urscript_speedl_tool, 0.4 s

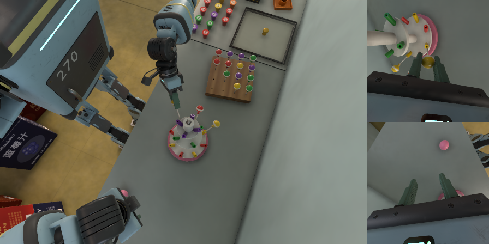R -154 600 -60, 0 100 -1, -62 0 78, 50. L -36 682 302, 17 83 -53, -38 55 74, 25. Base. Camera 1609, -1 95 32, 100 1 0

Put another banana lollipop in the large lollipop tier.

speedl(in_tool([0.000, 0.000, 0.000, 0.00, 0.00, 0.00]), a=5) # right
rq_move(139) # right
speedl(in_tool([-0.002, -0.003, 0.026, 0.01, 0.05, -0.01]), a=5) # left
rq_move(210) # left
set_base([0.000, 0.000, 0.000])
